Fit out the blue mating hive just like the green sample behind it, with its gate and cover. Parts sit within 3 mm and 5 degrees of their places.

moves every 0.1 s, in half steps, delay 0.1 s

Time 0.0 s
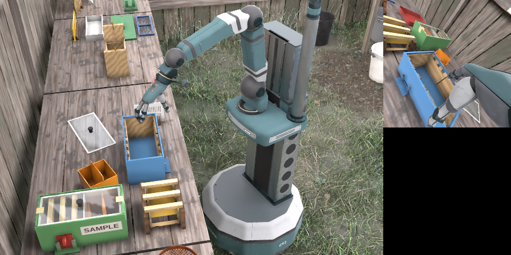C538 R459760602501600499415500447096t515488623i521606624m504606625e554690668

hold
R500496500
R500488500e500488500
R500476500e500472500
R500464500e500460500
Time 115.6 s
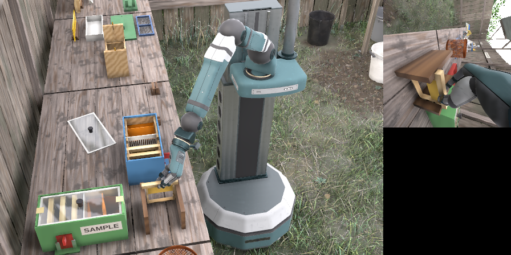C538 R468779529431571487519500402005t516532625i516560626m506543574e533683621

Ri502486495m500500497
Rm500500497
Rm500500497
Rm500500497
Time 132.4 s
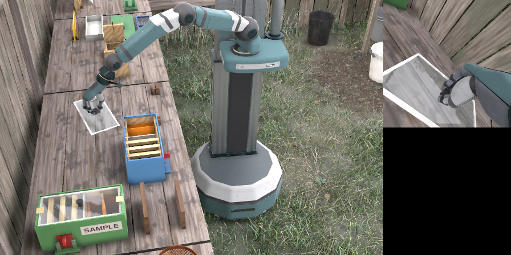C538 R390786645499600500410499456010t515532625i521557626m504557625e489696699

R549464616501514498500
R550464615501514498500
R557464612501514498500
R561464610501514498500
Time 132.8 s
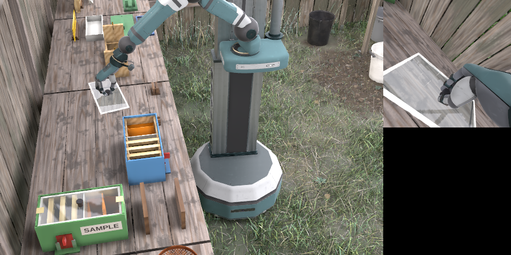C538 R402777673499600499406499467010t515532625i521556626m504557625e498676711

R567462607501516498500
R567462603501516498500
R564466594501514498500
R556470584501514498500
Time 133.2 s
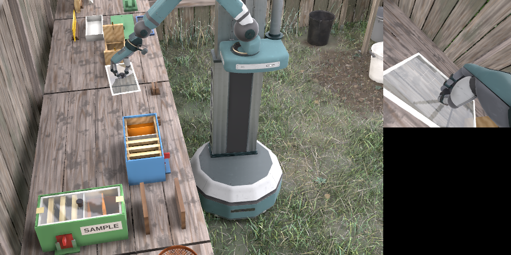C538 R417769695499600499402499478010t515532625i521556626m504557625e512662721

R544478564501510498500
R529486545502508497500
R512492524
R503498510
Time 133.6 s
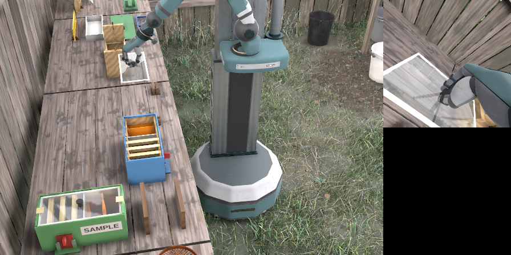C538 R427764708499600500401499486010t515532625i521556626m504557625e523656727

hold
hold
hold
B504500500
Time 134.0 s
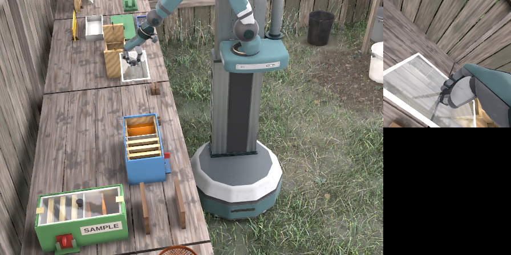C538 R427764710500600500401500486010t515532625i521556626m504557625e523656727

B512500501
B522500502
B531500501
B538500500
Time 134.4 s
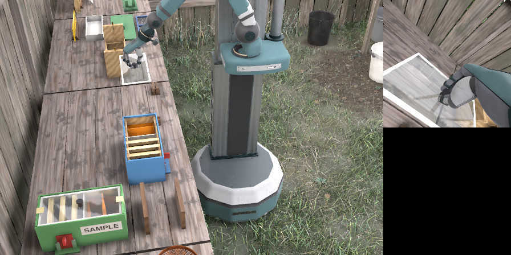C538 R428764701500600500401500485010t515532625i521556626m504557625e524656722

B545500500
B552500502
B558500504
B563500506
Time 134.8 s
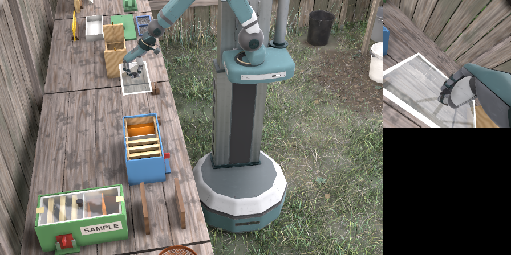C538 R431764680500600500401500484010t515532625i521556626m504557625e527656702

B566500506
B568500506
B570500507
B570500508
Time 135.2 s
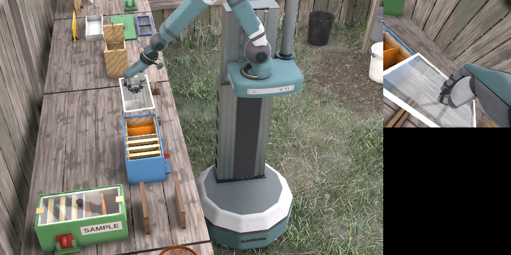C538 R436764648500600500402500482010t515532625i521556626m504557625e531656674

B569500508
B567500508
B564500508
B559500508
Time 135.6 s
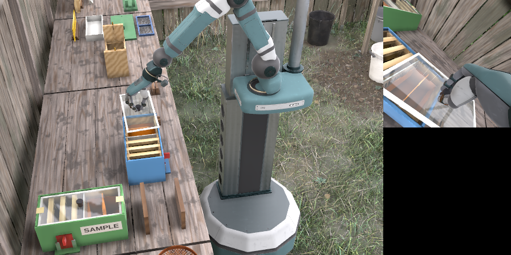C538 R442764616500600500402500480010t515532625i521556626m504557625e536656643

B553500507
B547500506
B540500505
B532500504
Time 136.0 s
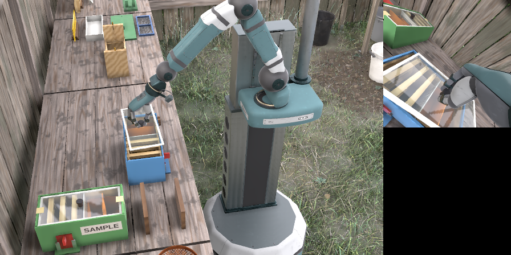C538 R447764591500600500403500478010t515532625i521556626m504557625e541656619

B524500503
B515500502
B507500501
hold
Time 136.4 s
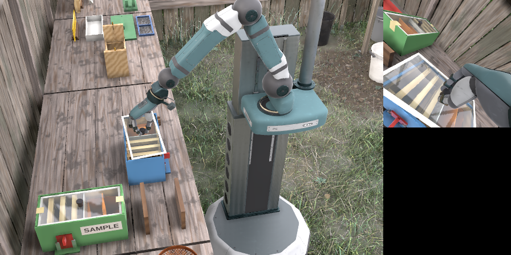C538 R449764582500600500403500477010t515532625i521556626m504557625e543656608

hold
hold
R500498500500500500500
R500498500
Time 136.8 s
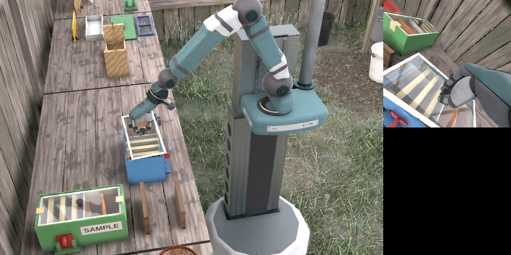C538 R449764582500600500403500477010t515532625i521556626m504557625e543656608

hold
hold
R495502512496506504500
R488506524493512510500
R488508527493512510500
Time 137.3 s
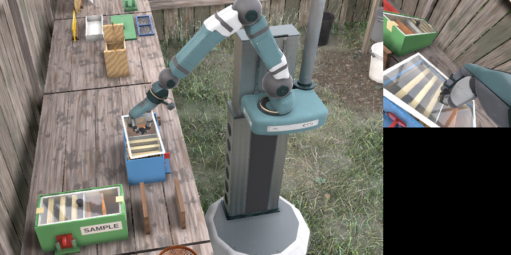C538 R448764583498600498402497480010t515532625i521556626m504557625e543656608

R489506523495510509500
R493504513497506506500
R497500506
hold
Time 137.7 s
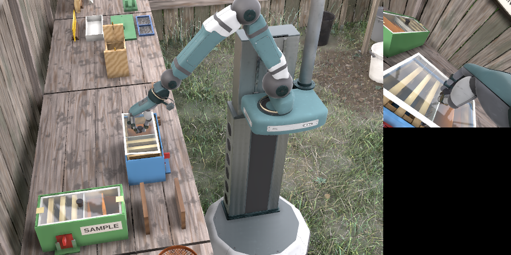C538 R446765586492600495401492486010t515532625i521556626m504557625e542656609

hold
hold
R501510501
R503520503
R504520504
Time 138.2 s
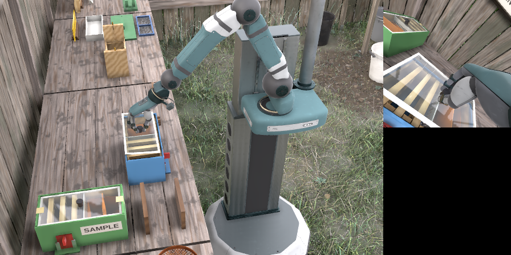C538 R446766587492600495401491486010t515532625i521556626m504557625e542656609

R504512504
R506506505
R504504504
R503504503500500497500
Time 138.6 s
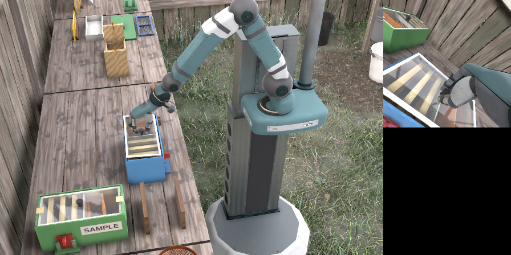C538 R447769588492600495401491486010t515532625i521556626m504557625e541657609

R500504503501500496500
R499502501501500496500
R499502501501500496500
R499504501501500496500
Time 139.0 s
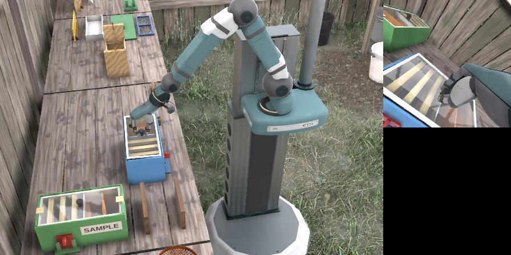C538 R447770588494600496401494486009t516532624i521557626m504557625e540657609

R499504501501500496500
R499504501501500496500
R499504501501500496500
R499506501500500494500
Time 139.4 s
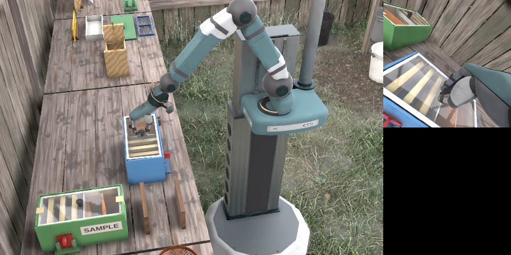C538 R447771588497600497401497486009t516532624i521556626m504557625e539658609

R499506501500500494500
hold
R499500501
R499500501500500500500
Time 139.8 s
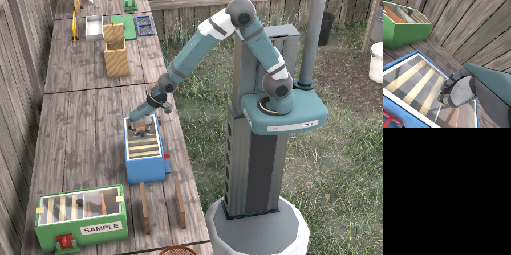C538 R447771588500600497401500486009t516532624i521557626m504557625e538658608

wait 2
Rt499503499i500497499m500499500
Rt500499500i500499500m500499500
Rt500498500i500502500m500502500
Rt500496500i500505500m500505500
Rt500491500i500514500m500512500
Rt499492499i500512499m500510500
Rt499498500i499506500
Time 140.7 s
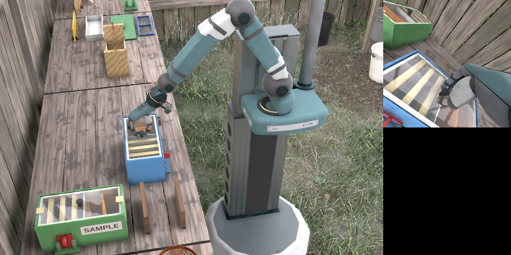C538 R447771588500600497401500486021t516527625i522563626m504562625e538658608

hold
R500488500i500499500
R500466500
R503452500501496501500
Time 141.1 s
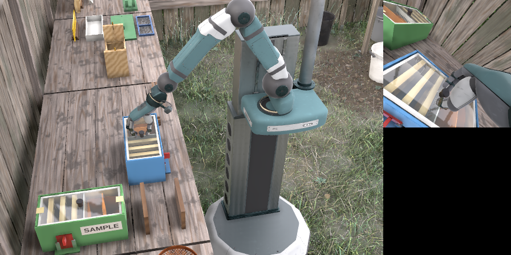C538 R447771588500600497401500486029t515524625i521569626m504568625e538658609

R508450500506490503500
R516458501513482507500t500490500i500511500m500511500
R521472501519474509500
R526480502522468512500
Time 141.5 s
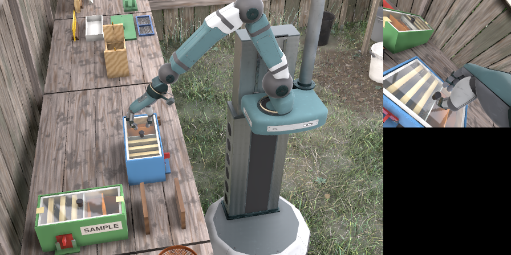C538 R449761588498600502402498479033t515523625i521571626m504571625e546655610

R526482502523468511500
R526482502523468511500
R527482500523468513500
R528482502523468513500
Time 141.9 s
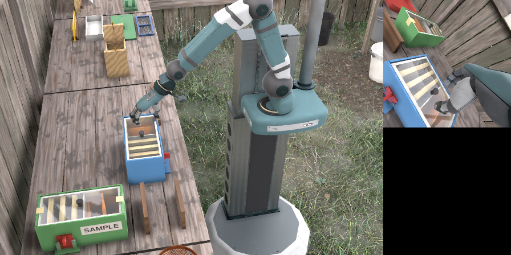C538 R454756589487598517411495456049t515515625i521579625m504579625e553652611

R528482502524470512500
R526484502523472511500
R523486502520474511500
R518490501517480508500
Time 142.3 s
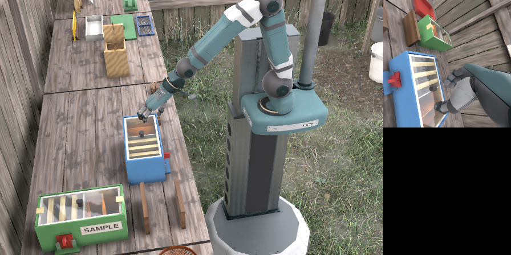C538 R458753590474592528422497438049t515515625i521579625m504579625e562650612

R513492501512486505500
R507496501507492504500
hold
hold
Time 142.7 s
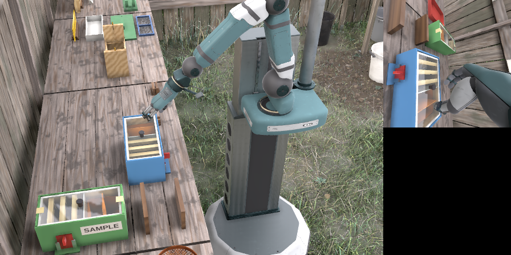C538 R462750591464587534432500427049t515515625i521579625m504579625e566649613

R500500500500500500500
hold
hold
hold
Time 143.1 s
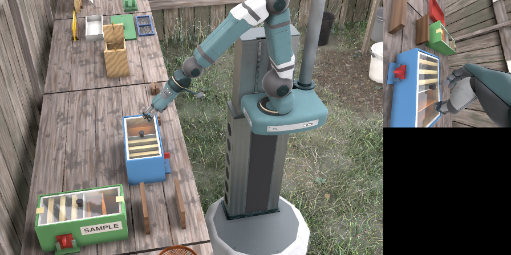C538 R462750591463587534432500427049t515515625i521579625m504579625e566649613

hold
hold
hold
hold
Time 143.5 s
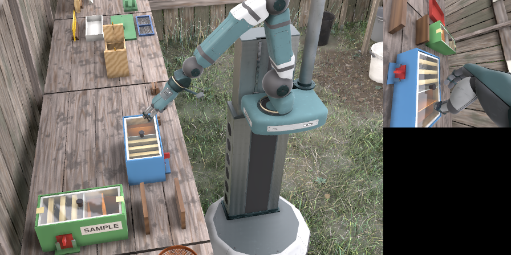C538 R462750591463587534432500427049t515515625i521579625m504579625e566649613

done
